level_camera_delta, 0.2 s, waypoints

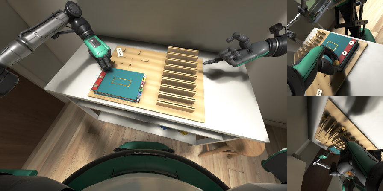R 289 248 360, -94 -26 21, -26 97 4, 56, tips 17 21 106, 27 143 97, 6 40 64, -10 38 59, -21 38 54. L -200 379 378, 0 100 -1, -76 0 65, 16, tips 15 -31 124, 24 -61 126, 6 -63 126, -10 -43 56, -22 -41 51. Base. Head 1 52. Camera 446, 0 87 49, 100 0 0

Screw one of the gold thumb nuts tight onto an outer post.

R500500500i500500500m500500501r500500500l501500500 L499500500500498500485t500494499i499504499m500504499r500500500l501501501 B500500500 E500500
